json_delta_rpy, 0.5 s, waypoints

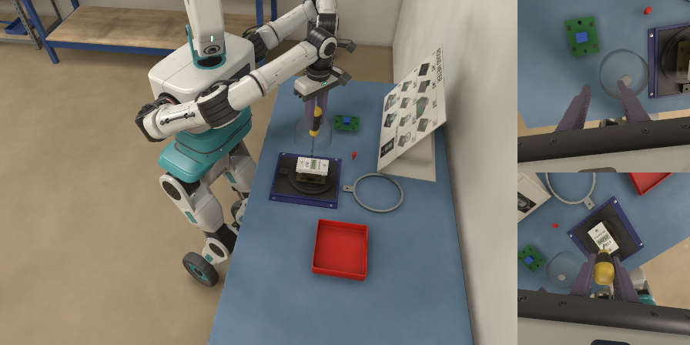R 425 42 262, -1 0 -100, -33 -94 0, 29. L 321 271 178, 0 0 -100, 41 -91 0, 50. Base. Camera 852 -764 1057, -42 52 -75, 81 59 -5

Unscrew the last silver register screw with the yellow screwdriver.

{"right": {"position": {"x": 40.2, "y": 16.1, "z": 1.0}, "rotation": {"roll": 0.1, "pitch": -0.5, "yaw": -63.3}, "grip": 0.00}, "left": {"position": {"x": -0.1, "y": -0.1, "z": 0.3}}}
